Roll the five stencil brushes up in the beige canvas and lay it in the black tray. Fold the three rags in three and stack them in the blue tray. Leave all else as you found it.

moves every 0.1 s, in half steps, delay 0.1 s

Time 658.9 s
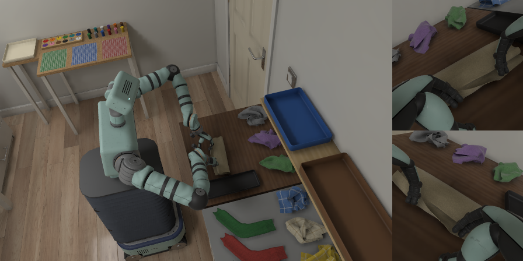C550 R484871497472591530596524514038t513515605i518564605m502567606e474804408 L480871522482591463404476486037t513485604i517436605m503436606e441789596

R494478501 L494478499
R496486501m501497499 L496486499
R496494499
hold
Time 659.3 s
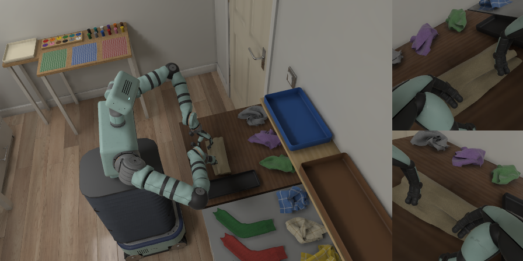C550 R483868497472591530596524514037t513515605i518564605m503564605e475803408 L480868522482591463404476486037t513485604i517436605m503437605e440787597

hold
R502476502497500495500 L495474509505500497500
R506456503493500491500t500498499i500502500m500502500 L489454519509502493500
R509464505491500491500t500492499i500508500m500508500e513468522 L489454523511504494500
R511482510489498490500t500487500i500513500m500513500e512480528 L490462525513504494500
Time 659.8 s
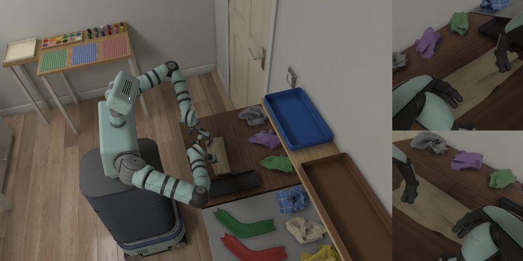C550 R484864497475593528597522514037t513514605i518564605m503564605e476800409 L479863525485593466403479486037t513485604i517436605m503436605e439783598

R516490514489498492500t500483500i500517500m500517500 L494468529513504494500
R520494517489498492500t500485500m500515500 L493470533513504494500
R521494521489498492500i500509500 L493472535513502494500
R523494524489500492500 L495474536513502494500
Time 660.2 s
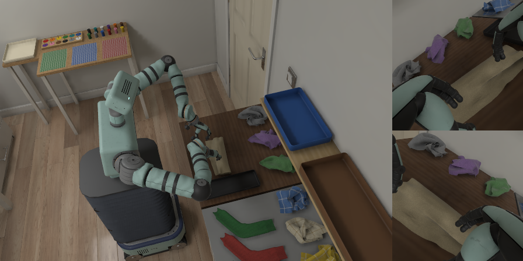C550 R488861499481596520598517513071t513497605i518581606m503581606e478796415 L478856531489596475402485487037t513485604i517436605m503436605e436776601

R525494526489500492500 L495476538513504494500
R523494526491498493500 L497476538513504494500
R523494526491498491500 L497478538513502494500
R521494523489498490500 L497478536513502494500e482476510
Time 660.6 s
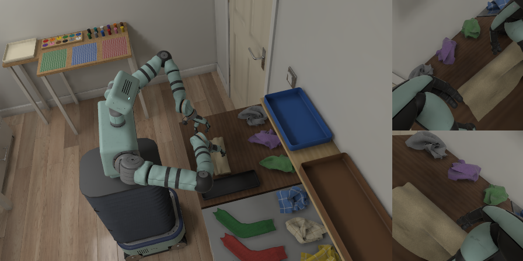C550 R495861505486598511598512513080t513493604i518586605m503586605e481795426 L477851541494599486401492489037t513485604i517436605m503436605e430771606

R519494523489498492500 L497480534513504494500e482478510
R517496519489498492500 L499480532513504496500
R514496516491498493500 L500480530513502496500
R508498511491500493500 L500480526511502494500
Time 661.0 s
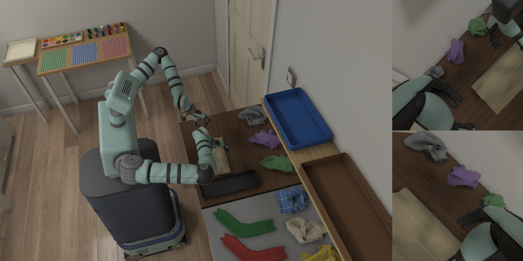C550 R500860510492600502599508514080t513493604i518586605m503586605e482794434 L478847549498600495400497490037t513485604i517436605m503436605e425766608

R505504509495500495500 L502482525507504495500
R503508507 L504482525
R503518505 L508480525502502500500
R502524502 L511482524502504500500
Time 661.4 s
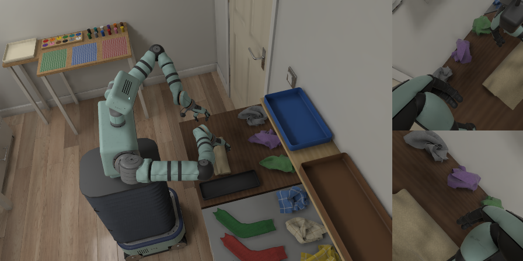C550 R501862512494600499599506514080t513493604i518585605m503586605e482795437 L479844555500600499400500492037t513485604i517436605m503436605e422765610

R502526500500500498500 L508484517500504500500
R500526500 L504488515
R498522500 L503492508
R498520498 L501494504
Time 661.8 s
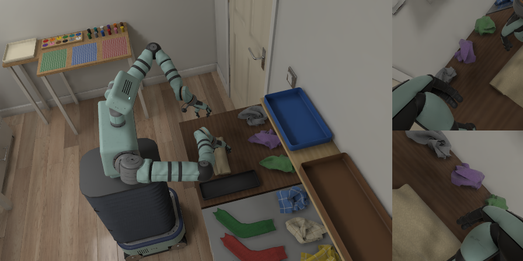C550 R502869513495600499599505514080t513493604i518585605m503586605e481800438 L481841560500600500400500495037t513485604i517436605m503436605e418763613

R498518498 L500494502
R498516498 L498496502
R498516498 L498496500
R498514498 L498496500
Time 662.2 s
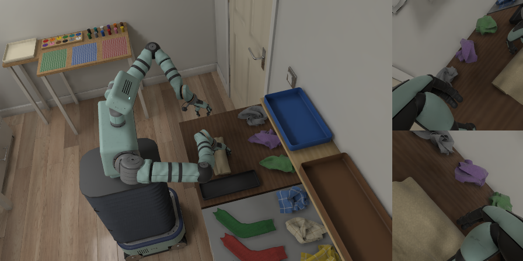C550 R502873512495600499599505514080t513493604i518585605m503586605e480803439 L481841561500600500400500494037t513485604i517436605m503436605e417763613

R498506500
hold
R498502498
hold
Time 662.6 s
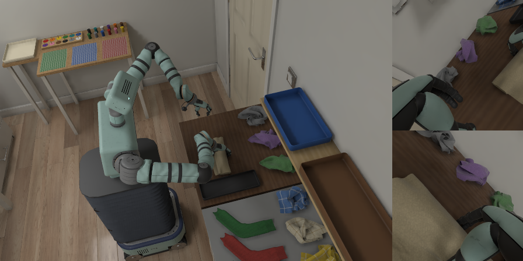C550 R502875513496600499599504514080t513493604i518585605m503586605e480804439 L481840561500600500400500494037t513485604i517436605m503436605e417763613

Rt500503500i500499500m501497500
Rt500509500i500494500m500491500
R500500498500500500500t500512500i500490500m500487501
R498500498500500498500t500511500i500490500m500487501
R496500497500500498500t500511500i500490500m500487501
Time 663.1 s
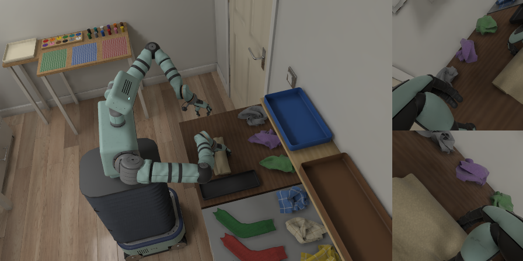C550 R502875513497600499599503514062t513503605i518578606m503578605e480804439 L481841561500600500400500494037t513485604i517436605m503436605e417763613

Rt500512500i500490500m500488500
Rt500512500i500490500m500488500
Rt500499500i500501500m500488500
Rt500502500i500501500m500499500
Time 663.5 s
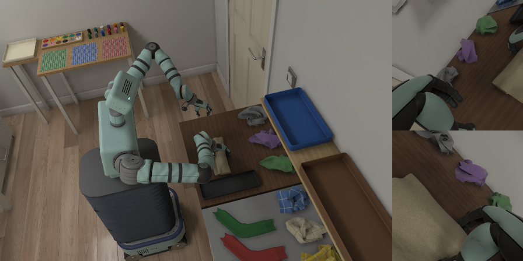C550 R502875513498600499599502514051t513507605i518571606m503570606e480804439 L481840561500600500400500494037t513485604i517436605m503436605e417763613

Rt500506499i500497499m500501499
Rt500512499i500493499m500501499
Rt500511499m500498500
Rt500510499i500492500m500495500
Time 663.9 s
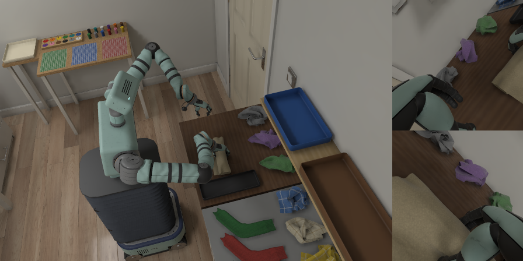C550 R502875513498600499599502514042t513514604i518569605m503568605e480804439 L481840561500600500400500494037t513485604i517436605m503436605e417763613

Rt500509499i500492500m501494500
hold
Rt501510498
Rt501511498i500493499m500494499
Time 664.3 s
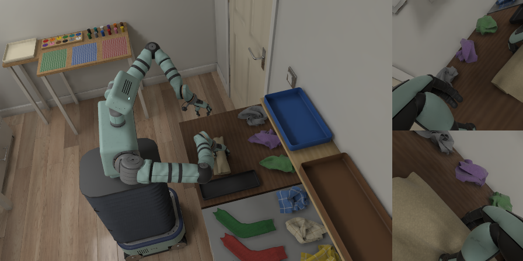C550 R502875513498600499599502514040t513514605i518567605m504567605e480804439 L481840561500600500400500494037t513485604i517436605m503436605e417763613

hold
Rt500509498i500493499m500495499
Rt500507499i500493499m500496499
hold
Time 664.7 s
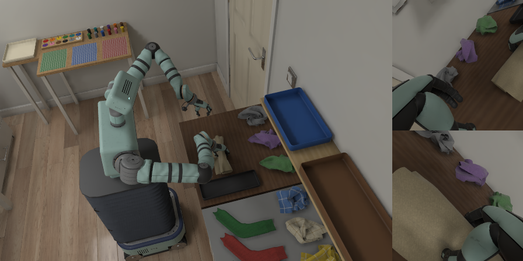C550 R502875513498600499599503514028t514522603i518562605m504562605e480804439 L481840561500600500400500494037t513485604i517436605m503436605e417763613

hold
Rt500507499m500496500
Ri499494500m500495500
hold
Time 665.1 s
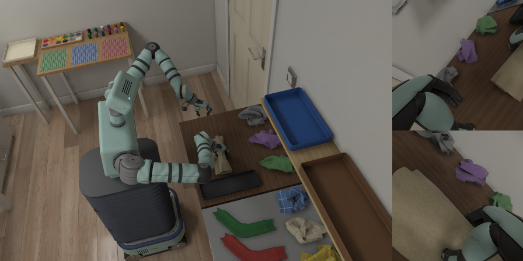C550 R502875513497600499599503514027t513522604i518561605m504561605e480804439 L481840561500600500400500494037t513485604i517436605m503436605e417763613

Rt500508498i500494499m500495499
Rt500509498i500493499m500495499
Rt500510498
Rm500495499
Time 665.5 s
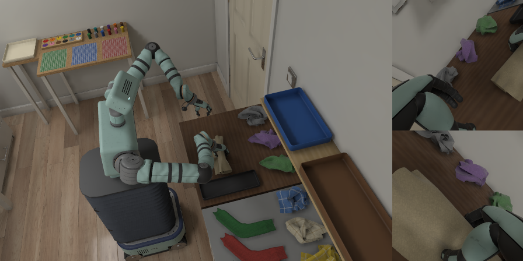C550 R502875513498600499599503514026t513521604i518560605m503560605e480804439 L481840561500600500400500494037t513485604i517436605m503436605e417763613

hold
R498496498e501492504
R498490498t500509498i500494499
R498484500t500508498i500495499
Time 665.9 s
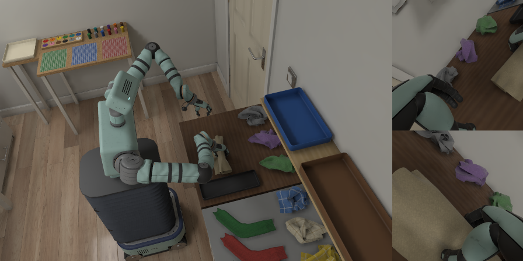C550 R502875512497600499599503514026t513521604i518559605m503560605e480803439 L481840561500600500400500494037t513485604i517436605m503436605e417763613

R498482500t500507499i500496499
R498482498500498498500t500506499m500496499
R498480498t500506499i500497499
R498476498500496498500t500506499
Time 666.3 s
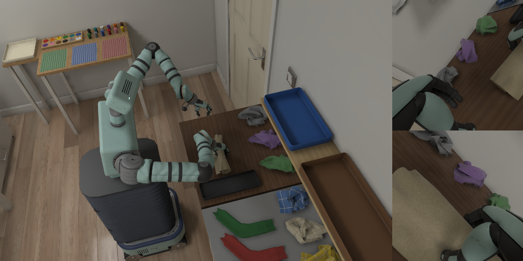C550 R502872512498600499599502514026t513520605i518559605m503559605e481801439 L481840561500600500400500494037t513485604i517436605m503436605e417763613

R499474496t500505499i500498500m500497500
R499474494500496498500
R499474494
R499472494500498498500
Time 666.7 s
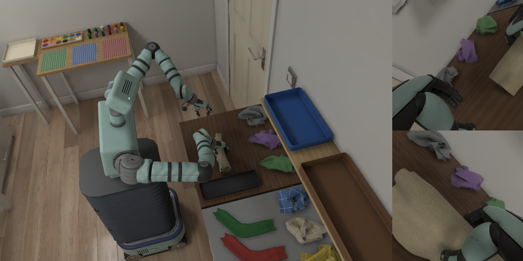C550 R502867512499600499599501517027t513520605i518559605m503559606e481799437 L481840561500600500400500494037t513485604i517436605m503436605e417763613

R499470494500496498500t500504499
R499480496i500499499m500498499
Rt500503500i500499500
hold
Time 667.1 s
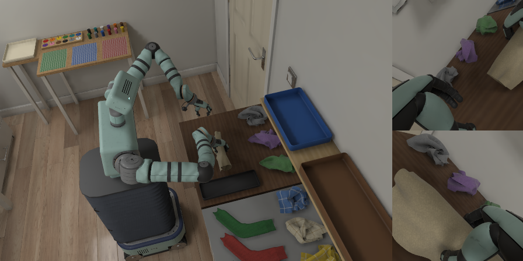C550 R502862511500600500598500519027t513519604i518559605m503559606e481796435 L481840561500600500400500494037t513485604i517436605m503436605e417763613

Rt500505499i500497500m500497499
hold
Rt500504499i500498499
Rm500499500
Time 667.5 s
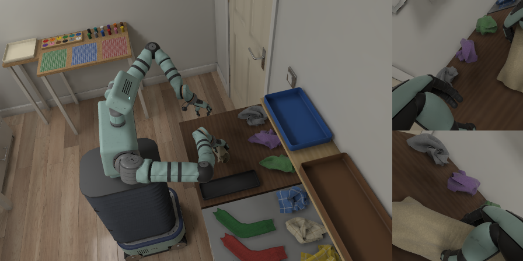C550 R502863511500600499598500519026t513520604i518559606m503557605e481796435 L481840561500600500400500494037t513485604i517436605m503436605e417763613

Rt500503500
Ri500499500
hold
Rt500502500
